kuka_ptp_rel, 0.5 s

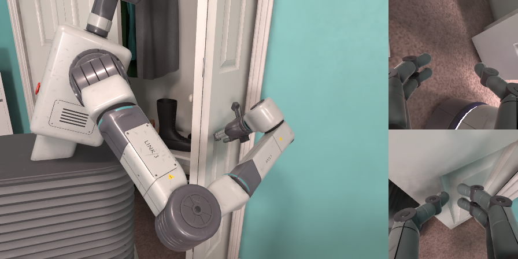R joints 43 49 -25 107 -78 80 -154, 524 -127 793, -8 79 -61, 99 10 0, 10, tips 0 -14 146, 12 13 147, -12 13 147. L joints 45 -11 134 73 18 -90 -13, 242 348 262, 74 -16 -65, 30 -78 54, 61, tips 0 39 145, 12 -39 147, -12 -38 146. Torso joints 90. Camera 88 -883 1153, 37 86 -36, 92 -38 5

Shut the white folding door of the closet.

R: PTP_REL {A1 -0.63, A2 -3.13, A3 -4.83, A4 10.11, A5 -9.38, A6 -7.71, A7 13.54}
R: GRIP(13.6)
R: SET_thumb({thumb_x 0.0, thumb_y -3.2, thumb_z 1.1})
L: PTP_REL {A1 -0.08, A2 0.07, A3 0.00, A4 -0.14, A5 0.03, A6 0.03, A7 0.04}
